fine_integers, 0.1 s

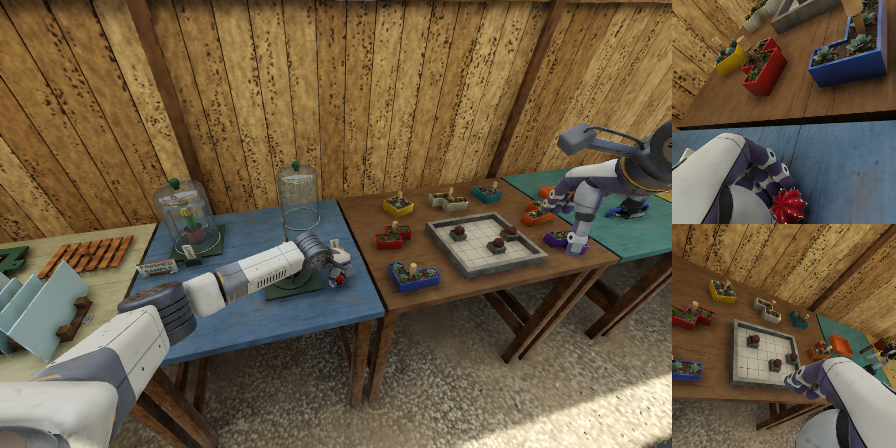R 582 -229 384, 0 0 -100, 100 0 0, 96, tips 15 -12 123, 21 106 124, 4 106 125, -13 107 122, -28 104 102. L 667 179 16, 0 0 -100, -95 31 0, 31, tips 15 -22 124, 21 -68 126, 4 -68 126, -13 -66 122, -28 -69 110. Base. Camera 133 25 665, 75 23 -61, 29 -96 0
58157,-22865,38421,22215,22214,-1,9600,1493,-1203,12307,2112,10564,12424,394,10632,12533,-1255,10667,12163,-2810,10437,10222,66672,17868,1634,18362,-25435,8,3116,1474,-2193,12446,2136,-6827,12576,391,-6791,12559,-1283,-6588,12201,-2798,-6884,10950,0,0,0

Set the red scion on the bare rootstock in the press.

58163,-22871,38393,22215,22213,-2,9600,1492,-1200,12307,2112,10562,12425,393,10631,12533,-1256,10665,12164,-2811,10435,10223,66674,17881,1624,18364,-25434,6,1422,1579,-2879,12343,2078,-6470,12472,391,-6675,12466,-1284,-6417,12199,-2787,-6604,10947,3,-19,2
